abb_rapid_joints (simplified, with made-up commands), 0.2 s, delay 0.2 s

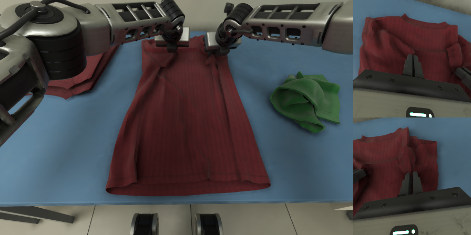R joints 94 22 -110 62 -104 41 42, 698 -135 827, 63 12 -76, 19 -98 0, 6. L joints 90 -3 -107 38 -107 50 51, 710 12 834, 64 -3 -77, -4 -100 0, 2. Torso joints 292. Base. Head 0 52. Camera 115 0 1158, 62 0 -79, 0 -100 0
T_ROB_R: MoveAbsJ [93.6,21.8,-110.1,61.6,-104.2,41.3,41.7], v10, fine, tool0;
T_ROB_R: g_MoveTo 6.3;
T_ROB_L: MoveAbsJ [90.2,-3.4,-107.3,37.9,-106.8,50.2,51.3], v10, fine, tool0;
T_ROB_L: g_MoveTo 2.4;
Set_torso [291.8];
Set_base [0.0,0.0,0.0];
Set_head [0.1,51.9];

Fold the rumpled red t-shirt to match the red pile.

T_ROB_R: MoveAbsJ [92.8,22.2,-110.3,61.4,-104.5,40.5,41.4], v40, fine, tool0;
T_ROB_R: g_MoveTo 9.3;
T_ROB_L: MoveAbsJ [90.2,-3.4,-107.3,37.8,-106.8,50.2,51.2], v10, fine, tool0;
T_ROB_L: g_MoveTo 5.0;
